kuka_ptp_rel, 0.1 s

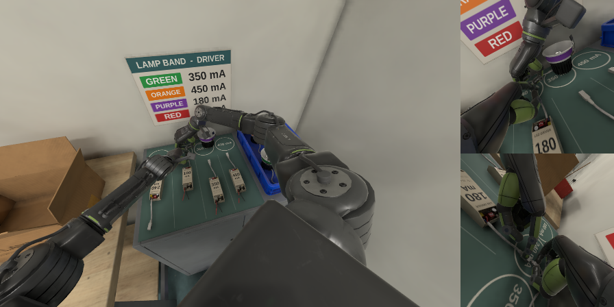R joints 64 45 -69 58 107 -54 -69, 608 -300 901, 16 -1 -99, 45 89 6, 0, tips 18 34 107, 19 54 108, 6 45 63, -10 43 56, -22 42 51. L joints 67 -10 -89 60 39 -40 58, 522 -243 904, 2 -29 -96, -85 51 -17, 0, tips 33 -78 95, 28 -110 122, 5 -40 64, -10 -38 59, -22 -37 54. Torso joints 477. Base. Head -47 47. Camera 75 -59 1446, 47 -50 -73, -73 -69 0

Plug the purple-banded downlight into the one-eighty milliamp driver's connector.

R: PTP_REL {A1 -0.14, A2 0.37, A3 -0.11, A4 0.88, A5 -0.28, A6 0.47, A7 0.80}
R: GRIP(0.0)
